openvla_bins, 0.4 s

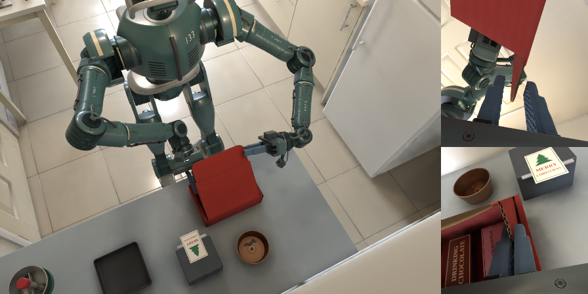R -78 141 1169, 33 93 13, -93 35 -12, 3. L 81 14 1146, -94 22 -27, 32 23 -92, 24. Base. Camera 1217, 2 -47 -88

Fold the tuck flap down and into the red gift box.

128 128 128 128 128 128 11 124 129 127 128 128 128 53 128 128 128
